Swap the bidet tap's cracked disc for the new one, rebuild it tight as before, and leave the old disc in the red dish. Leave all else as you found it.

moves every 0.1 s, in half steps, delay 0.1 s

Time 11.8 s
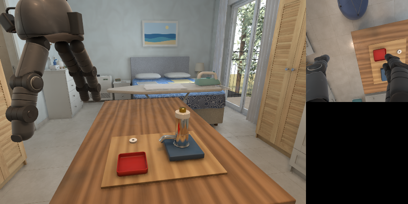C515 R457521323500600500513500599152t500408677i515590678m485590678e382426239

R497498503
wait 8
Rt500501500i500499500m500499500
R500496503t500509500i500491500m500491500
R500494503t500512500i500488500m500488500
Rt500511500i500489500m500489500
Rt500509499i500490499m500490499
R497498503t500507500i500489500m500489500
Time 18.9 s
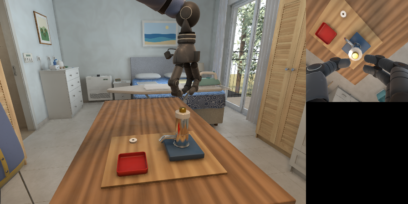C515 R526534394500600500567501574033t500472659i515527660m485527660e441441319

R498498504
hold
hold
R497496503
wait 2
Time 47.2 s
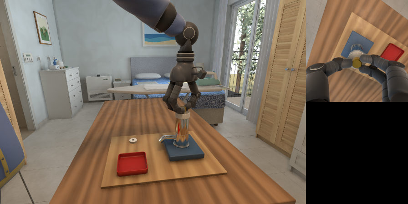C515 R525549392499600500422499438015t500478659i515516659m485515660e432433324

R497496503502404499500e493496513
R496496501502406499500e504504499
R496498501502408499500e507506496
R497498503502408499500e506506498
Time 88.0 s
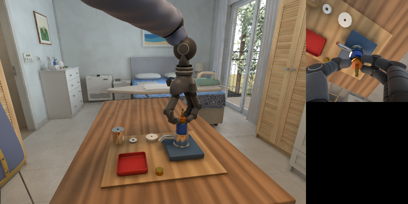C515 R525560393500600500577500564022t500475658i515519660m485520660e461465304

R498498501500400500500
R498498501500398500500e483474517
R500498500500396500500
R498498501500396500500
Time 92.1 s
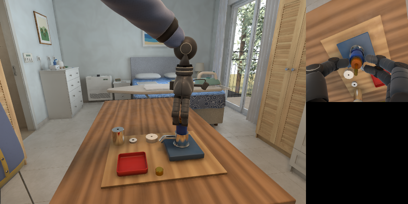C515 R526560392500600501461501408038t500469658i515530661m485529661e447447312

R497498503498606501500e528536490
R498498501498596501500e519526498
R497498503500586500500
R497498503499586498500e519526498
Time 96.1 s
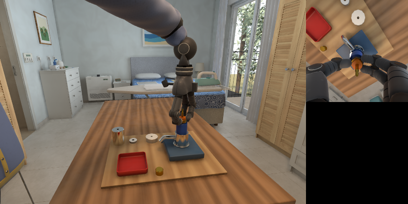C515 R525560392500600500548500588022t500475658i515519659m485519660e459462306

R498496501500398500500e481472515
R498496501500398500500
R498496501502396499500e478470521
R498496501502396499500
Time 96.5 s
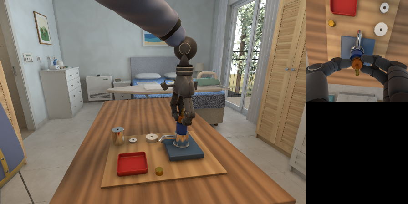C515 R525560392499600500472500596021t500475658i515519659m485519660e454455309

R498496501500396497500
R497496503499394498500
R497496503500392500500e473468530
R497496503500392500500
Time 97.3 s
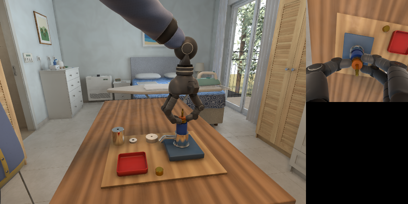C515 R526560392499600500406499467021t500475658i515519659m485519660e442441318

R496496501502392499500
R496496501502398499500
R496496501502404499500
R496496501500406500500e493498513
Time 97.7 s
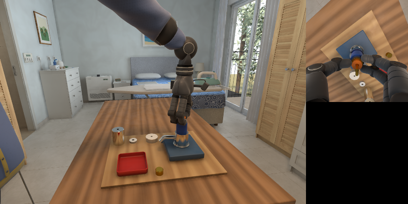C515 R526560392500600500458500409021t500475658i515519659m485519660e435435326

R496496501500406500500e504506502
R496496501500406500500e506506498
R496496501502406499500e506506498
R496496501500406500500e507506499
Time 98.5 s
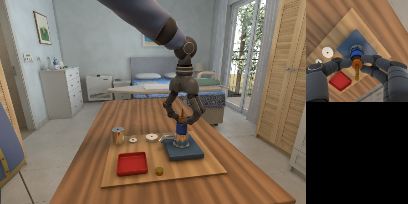C515 R526560393500600500581500442021t500476658i515520660m485519660e433434327

hold
hold
Rt500503499i500497499m500497499e512510493
R497496500500504500500t500501500i500499500m500499500
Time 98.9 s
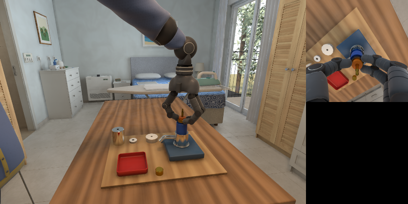C515 R526560393500600500584500445021t500476658i515520660m485519660e433434328

R497498500500506500500t500499500i500501500m500501500e517514489
R497498500500514500500t500497500i500503500m500503500e521516485
R497498500500550500500t500496500i500504500m500504500
R498498501500588500500t500493501i500508500m500509500
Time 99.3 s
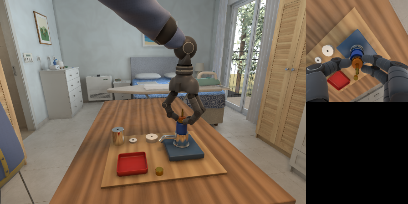C515 R525560392500600500578500438026t500473658i515522660m485521660e435435325

R500500503500604500500t500495500i500507500
R498498504500608500500t500498500
R497498503500610500500
R497498503498608501500
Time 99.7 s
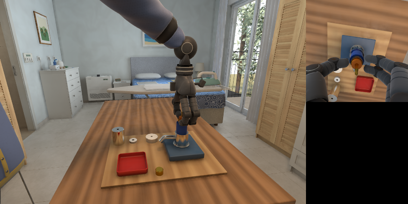C515 R525560392500600501511501401038t500468659i515529660m485529661e442441317

R498498501498606501500
R498500504498606501500
R497498503500608500500
R497498503499606498500
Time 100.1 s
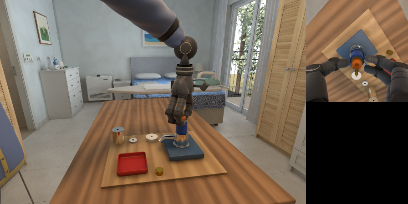C515 R525560392500600501435500424038t500469659i515529660m485530661e449449312

R498498501498598501500e519528498
R497498503498588501500
R497498503498586501500e517526499
R500498503500594500500
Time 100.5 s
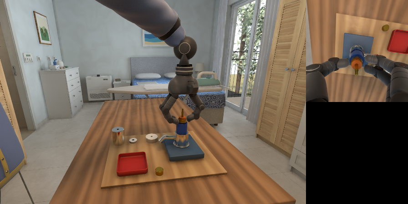C515 R525560392500600500401500487038t500469659i515529660m485530661e454454308

R500498503500600500500
R498498501500600500500e522534495
R497498503500598500500
R497498503498598501500
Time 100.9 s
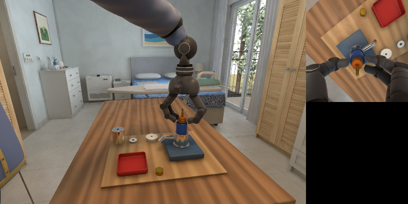C515 R526560392500600501418500558038t500469659i515529660m485530661e458461305

R497498503498598501500e518530500
R497498503500598500500
R497498503500598500500
R498500501500596500500e511522504
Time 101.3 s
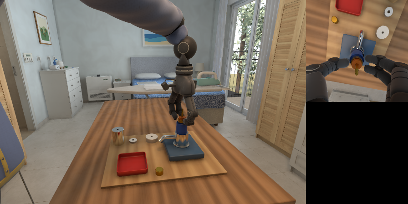C515 R525560392500600500480500598038t500469659i515529660m485530661e461467304

R498498501500594500500e504506507
R497496503500594500500e501502507
R497496503500594500500e502504506
R498498501500594500500e504506505
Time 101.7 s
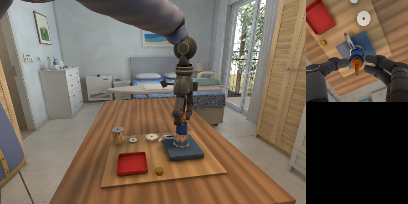C515 R525560393500600500549500587038t500469659i515529660m485530661e462469303

R498498501500594500500e504506505
R498498501500592500500e502504506
R497498503500562500500
R497496503500524500500
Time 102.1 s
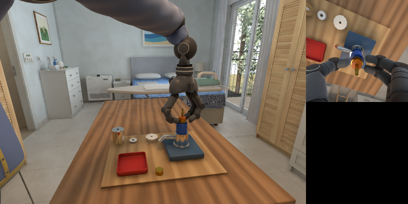C515 R526560392500600500593500537038t500469659i515529660m485530661e462469304

hold
R498498501
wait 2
Rt500508500i500493500m500493499
Ri500489500m500488499
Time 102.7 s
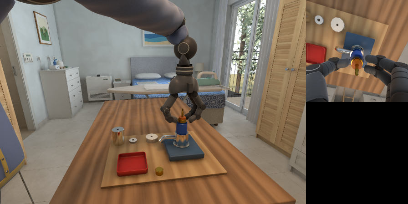C515 R526560392500600500595500532038t500469659i515529660m485530661e463469304

hold
Rt500498500i500495500m500495500
Rt500499499i500500499m500501500
Rt500502498i500499499m500499499
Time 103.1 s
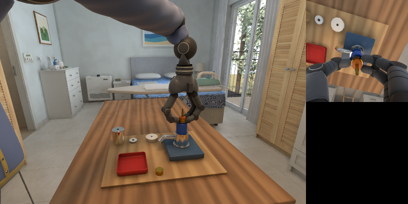C515 R526560392500600500595500532025t500473659i515520660m485521660e463469304

Rt500506497i500497498m500497498
Rt500506497i500496498m500495498
R497496503500484500500t500508497i500494498m500493498e494488508
R498496501500446500500t500505499i500495499m500495499e484474513
R497496503500416500500i500496499
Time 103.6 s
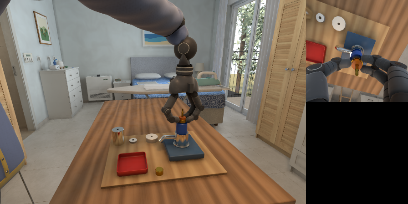C515 R526560392500600500591500542022t500475658i515519659m485519660e462468304

R497496503500404500500t500505498i500496498e486476514
R498496501500400500500t500506497i500495497m500495497
R498498501499398498500t500507496i500494497
R498496501499398498500t500507497e481472515
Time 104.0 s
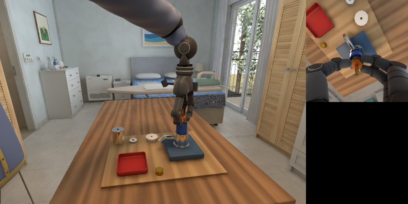C515 R525560393500600500539500592022t500475658i515519660m485519660e458461306

R498496501500398500500i500494498m500495498
R498496501500396500500e478472518
R498496501500396500500
R498496501500396500500e476470522
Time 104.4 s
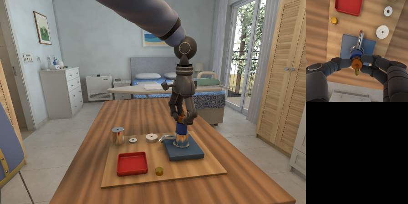C515 R525560392500600500463500593022t500475658i515519660m485519660e453454309

R498496501502396499500
R497496503500394497500
R497496503499392498500e470470530
R497496503500392500500
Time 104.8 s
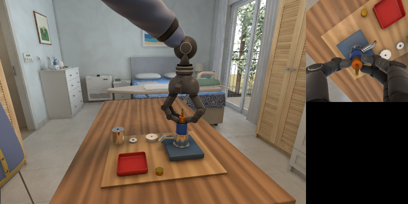C515 R525560392500600500407500538021t500475658i515519660m485519660e448447313

R497496503502392499500
R498496501502392499500e471472531
R497496503500390500500
R497496503500392497500
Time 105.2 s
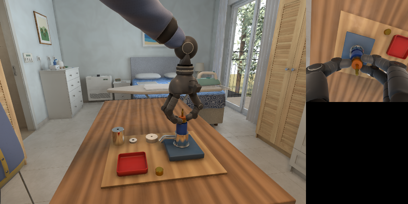C515 R526560392499600500409499457021t500475658i515519660m485519660e440440320

R497496503502396499500
R496496501500400500500
R496496501500404500500e490494519
R496496501502406499500e503502503
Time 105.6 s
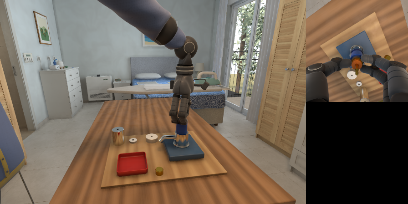C515 R526560392499600499466499406021t500475658i515519660m485519660e434434327

R496496501502408499500e506506498
R496496501500406500500e507506499
R496496501500406500500e507506499
R496496501500406500500e507506499
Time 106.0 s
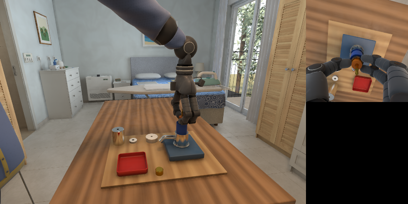C515 R526560392500600500536500407021t500475658i515519660m485519660e433434328

R496496501500406500500e507508499
R496496501500424500500e509508498
R496492501500462500500
R497490500e511508494
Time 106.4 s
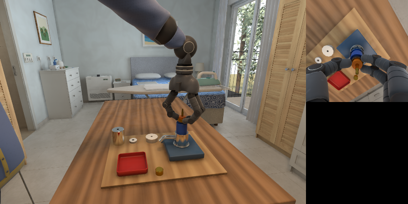C515 R525559392500600500583500444021t500475658i515519660m485519660e433434327

hold
hold
hold
R497480503e506506495
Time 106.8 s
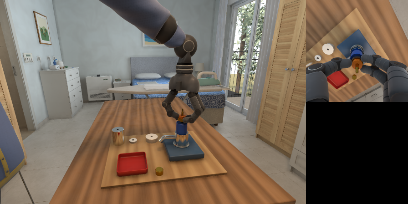C515 R525559392500600500584500446021t500475658i515519660m485519660e433434326

R498462501t500506498i500493496m500494497e507504487
R498440501t500505498i500494496m500495497e505502483
R499430498500504500500t500503499i500495497e498496491
R505442493500512500500t500504499
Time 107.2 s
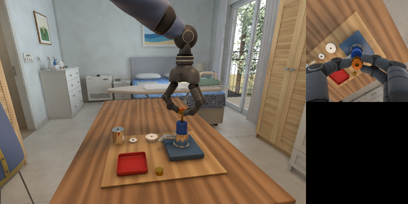C515 R525549392500600500583500445021t500475658i515519660m485519660e433433323

R514462486500524500500t500506498i500494497
R535484467498536501500m500495497
R552500450498548501500t500507497e549544478
R560522441500558500500e574568458
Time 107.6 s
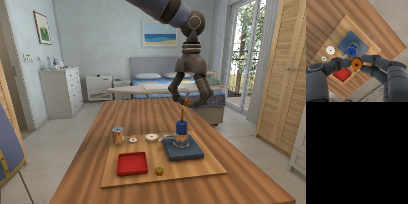C515 R531543386500600500570500428022t500475659i515519660m485519660e433433321

R559542439500562500500e585586449
R548566451497564500500e586600450
R535582464497566500500e575596459
R525592474497566500500
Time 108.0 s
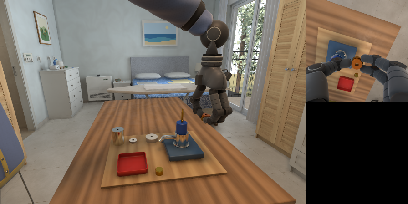C515 R543554375499600501529501404022t500475658i515519660m485519660e450450309

R518594480499564498500
R516598482499564498500
R516596479500562500500
R511584488500548500500
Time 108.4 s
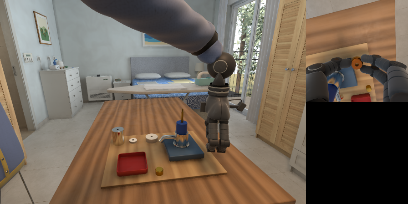C515 R548576369499600500480500402022t500475658i515519660m485519660e461467302

R505568496499532498500
R498546501500516497500
R496526501
R497510500t500506498i500494496m500495498
